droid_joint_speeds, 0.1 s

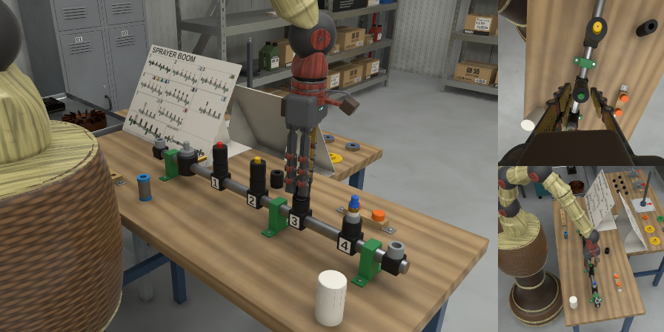R joints 21 17 38 93 0 32 -139, 524 -193 145, -1 0 -100, 88 47 -1, 42. Torso joints 313. Base. Camera -4 -799 558, 50 75 -43, 83 -55 0

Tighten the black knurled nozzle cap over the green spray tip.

[0.00, 0.02, -0.01, -0.02, 0.00, 0.02, -0.06, 0.99, 0.000, 0.000, 0.000, 0.00]
